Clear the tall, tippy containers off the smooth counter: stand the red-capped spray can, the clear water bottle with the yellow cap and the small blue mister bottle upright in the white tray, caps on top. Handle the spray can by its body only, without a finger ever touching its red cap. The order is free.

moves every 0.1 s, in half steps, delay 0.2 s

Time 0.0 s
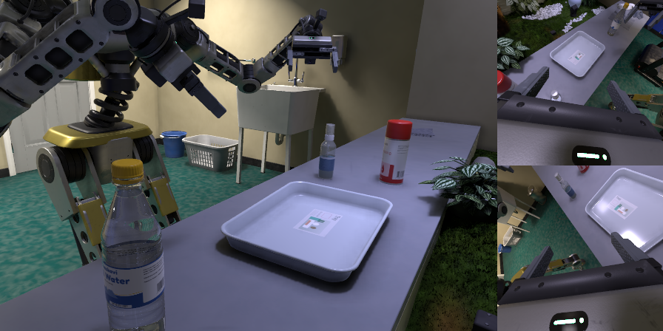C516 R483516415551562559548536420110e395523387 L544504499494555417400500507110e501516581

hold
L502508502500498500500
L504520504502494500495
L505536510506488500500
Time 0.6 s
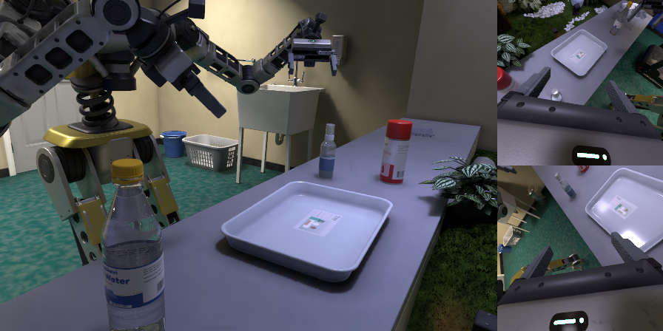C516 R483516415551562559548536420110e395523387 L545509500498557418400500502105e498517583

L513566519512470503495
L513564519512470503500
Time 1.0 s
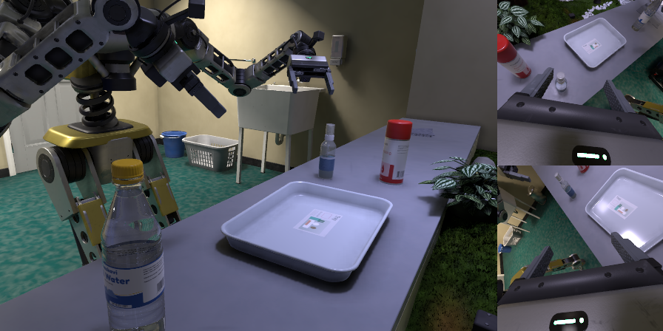C516 R483516415551562559548536420110e395523387 L548523505514564424402498480095e491520588

L513562519512470501500
L511558517510474503500
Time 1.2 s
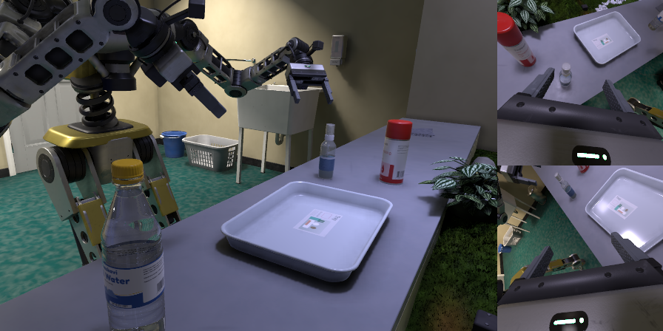C516 R483516415551562559548536420110e395523387 L549530507522568430405499469092e488522589

L507552517508480503500
L505540512506486500500
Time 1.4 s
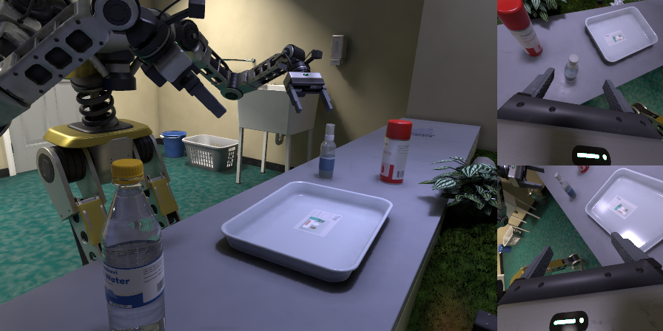C516 R483516415551562559548536420110e395523387 L550537509528571435409499459092e485524590

L503526508504492500500
L502514504502496500500
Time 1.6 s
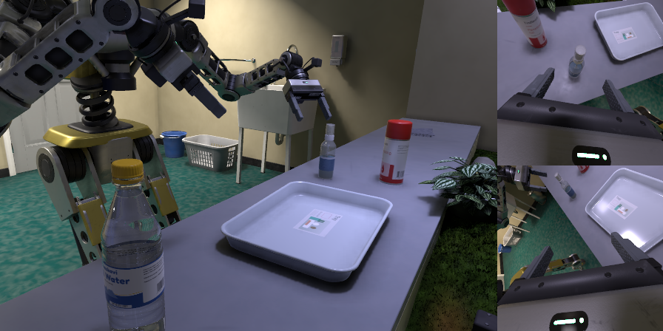C516 R483516415551562559548536420110e395523387 L551542510532572439411500454092e483525590

hold
hold
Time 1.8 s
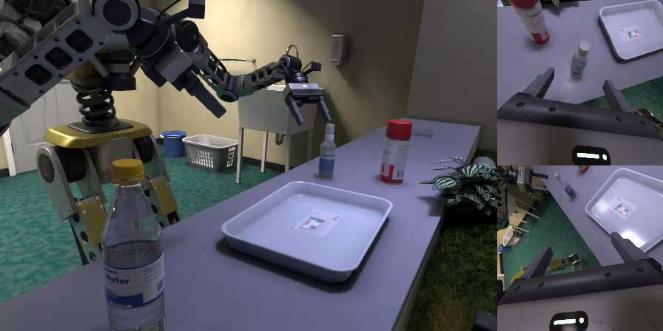C516 R483516415551562559548536420110e395523387 L551543511533573440412500452092e482526590

L502502498
L505510492
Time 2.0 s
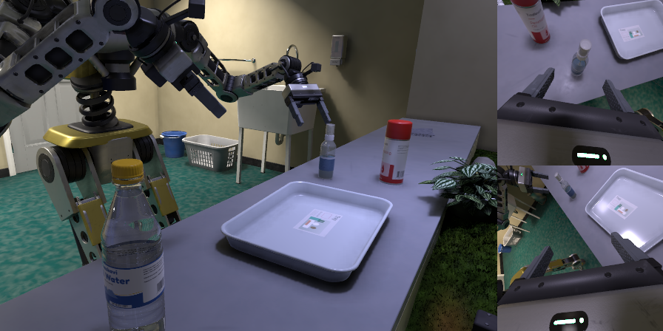C516 R483516415551562559548536420110e395523387 L551543511533573440412500452092e482526590

L509520485
L518538469
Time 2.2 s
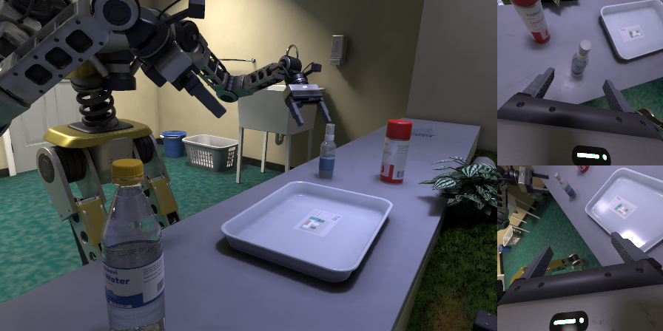C516 R483516415551562559548536420110e395523387 L552544510533573440412500452092e483526590

L525554458
L526558452
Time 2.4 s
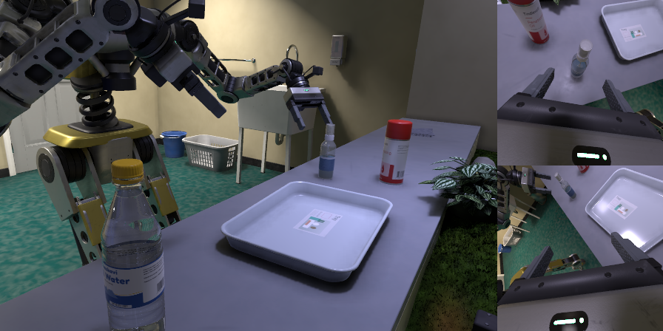C516 R483516415551562559548536420110e395523387 L554550506533573440412500452092e484527587

L526556454
L521548460
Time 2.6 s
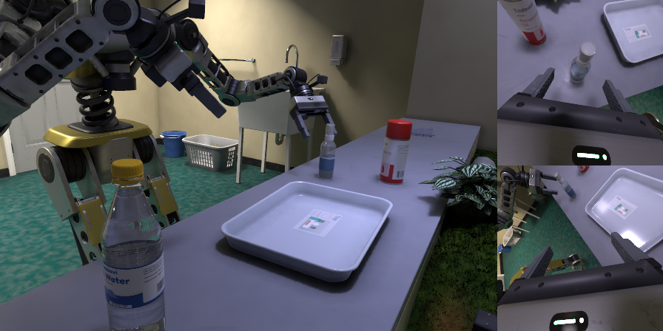C516 R483516415551562559548536420110e395523387 L556555502533573440412500452092e486530582

L516538469
L512524481
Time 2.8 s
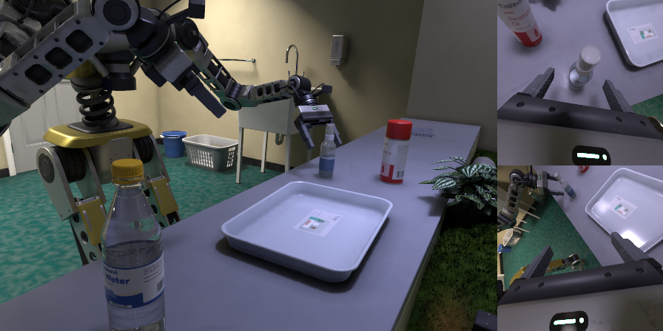C516 R483516415551562559548536420110e395523387 L559561497533573440412500452092e488533578

L507512490500500500460
L502506494500500500460
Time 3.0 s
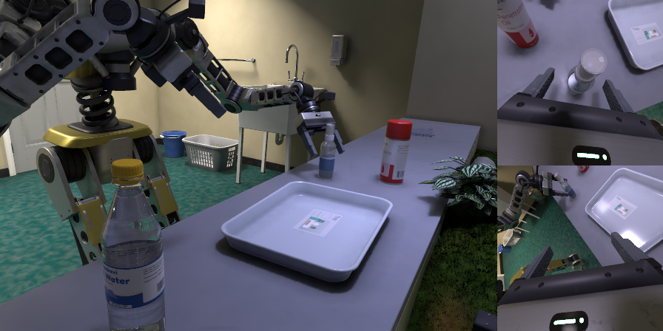C516 R483516415551562559548536420110e395523387 L560563495533573440412500452092e489534575

L500502496500500500460
L500502500500500500460
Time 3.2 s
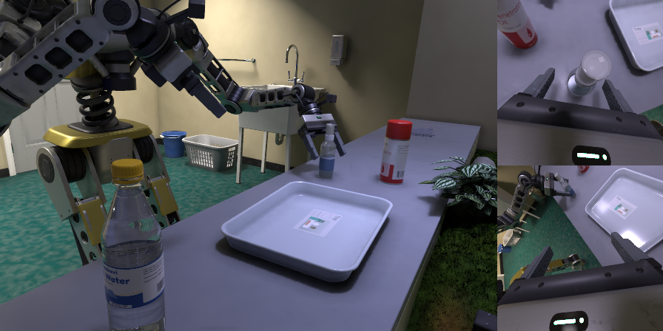C516 R483516415551562559548536420110e395523387 L561564494533573440412500452060e489534574

L500500500500500500460
L500502500500500500490
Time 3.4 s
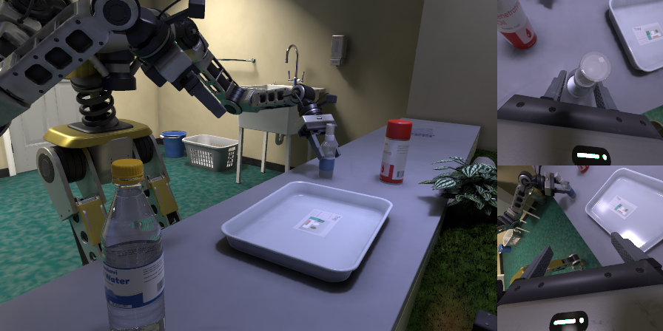C516 R483516415551562559548536420110e395523387 L561564494533573440412500452042e489535574

L500500500500500500490
L500492500500500500490
L500482500
L502460500e508494501
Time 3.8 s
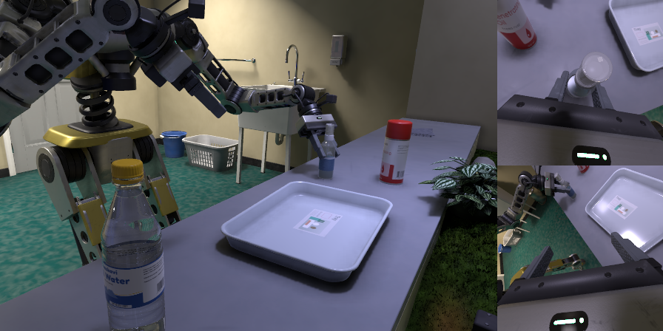C516 R483516415551562559548536420110e395523387 L561564494532573440412500452042e489534574

L500448500e512490501
L500452500e514488501
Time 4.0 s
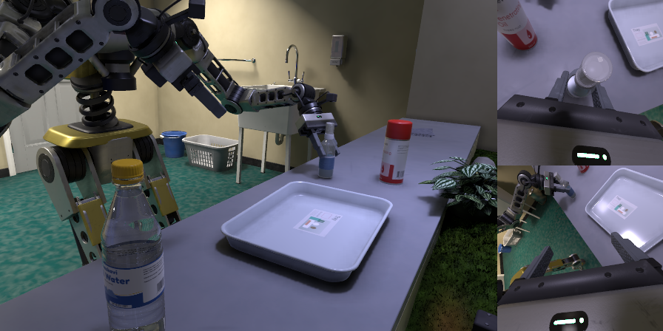C516 R483516415551562559548536420110e395523387 L561562494533573440412500452042e490534574

L500462500
L500480500
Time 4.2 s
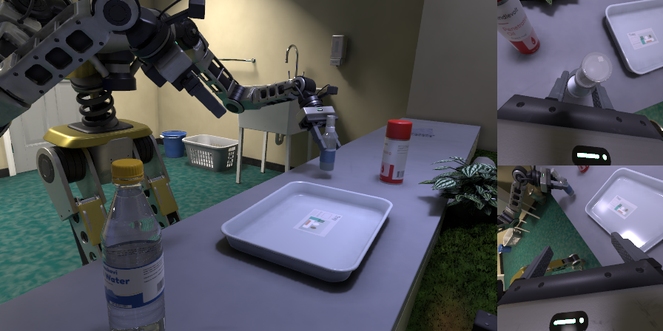C516 R483516415551562559548536420110e395523387 L561556494533573440412500452042e492532575

hold
hold
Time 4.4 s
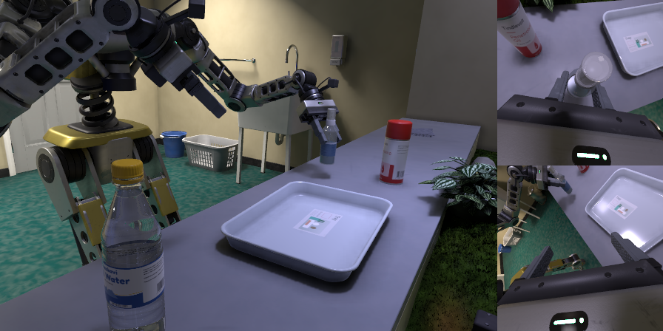C516 R483516415551562559548536420110e395523387 L561552494533573440412500452042e492532575

hold
L501498490
L500496478500498500500
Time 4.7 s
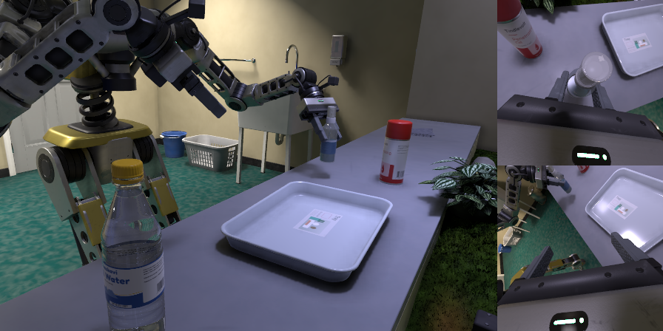C516 R483516415551562559548536420110e395523387 L561552494533573440412500452042e492532575

L499492458
L501488440500498500500
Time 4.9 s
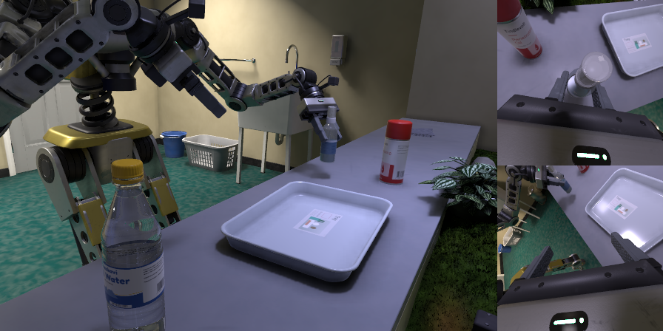C516 R483516415551562559548536420110e395523387 L561552492533573440412500452042e493532573

L502486420500496500500
L501484408500496500500
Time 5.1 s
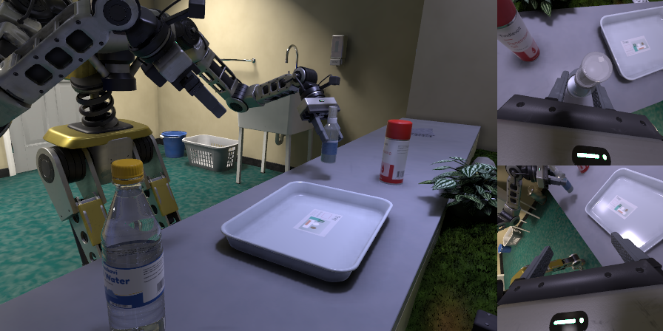C516 R483516415551562559548536420110e395523387 L561551487533573440413500452042e496533568

L502484402500496500500
L502488402500496500500
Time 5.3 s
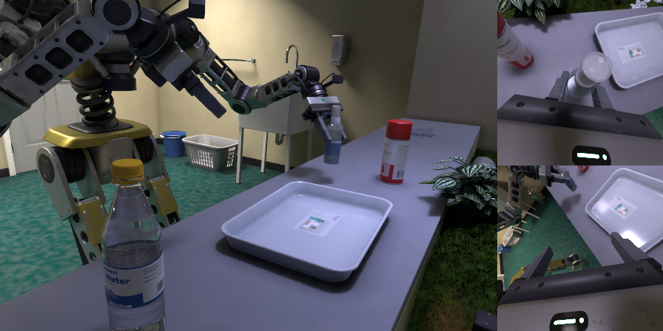C516 R483516415551562559548536420110e395523387 L561549477534573441413500450042e499533559

L500490400498494500500
L500494400498494500500e507498408
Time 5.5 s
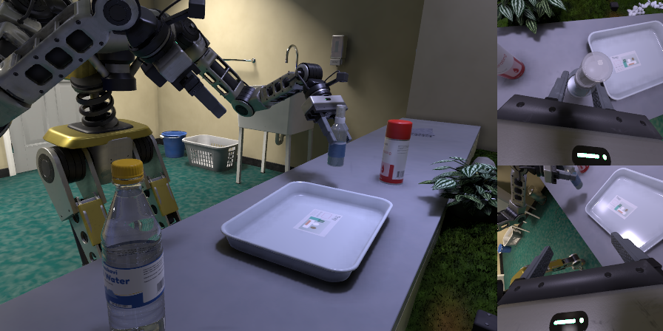C516 R483516415551562559548536420110e395523387 L561548466535574442414500449042e502533549

L502500400500496498500e503492408
L502506402500496498500e501486412
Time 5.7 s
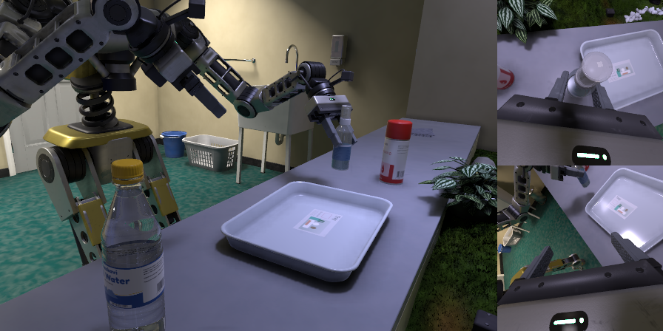C516 R483516415551562559548536420110e395523387 L561547455536573442415500447042e503533539

L501510410498496500500
L500516418498496500500
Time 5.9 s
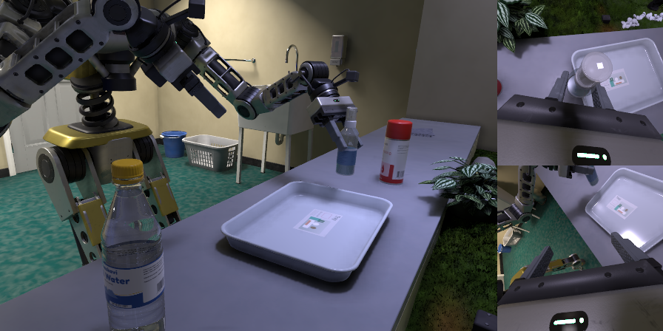C516 R483516415551562559548536420110e395523387 L562547444537573443416500446042e503531529

L499530434500496500500e500480450
L500542452e499484466
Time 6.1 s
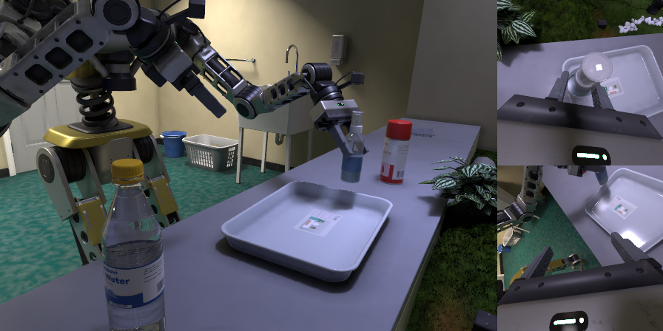C516 R483516415551562559548536420110e395523387 L562549434538573443417500445042e503529521

L502546472e494496479
L501546486
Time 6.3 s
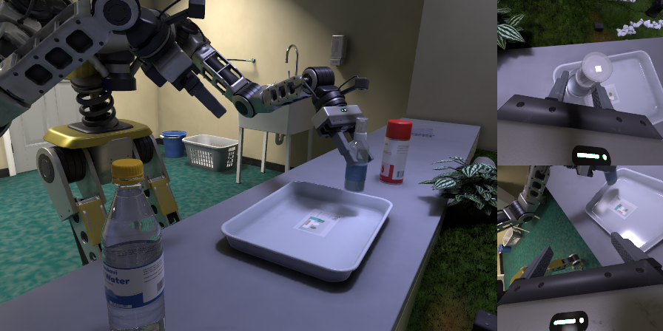C516 R483516415551562559548536420110e395523387 L562552427539573444418500443042e503527517

L500542496
L500532500
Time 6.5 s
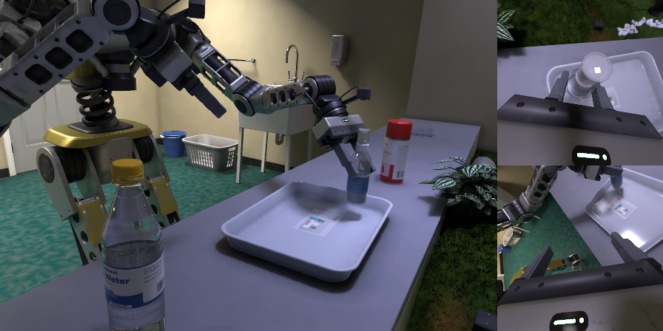C516 R483516415551562559548536420110e395523387 L562557424539573444418500443042e502527515

L500520502
L500512502500498500527
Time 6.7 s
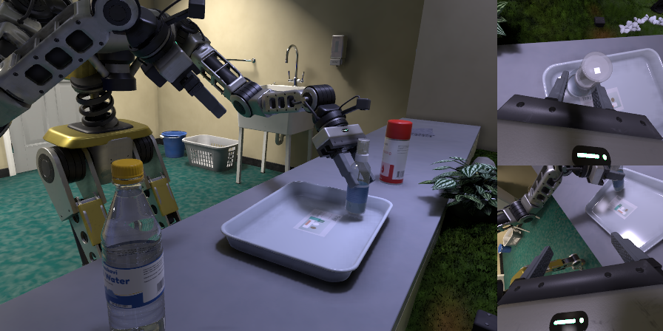C516 R483516415551562559548536420110e395523387 L562562424539573444418500443042e501528515

L500506500
hold
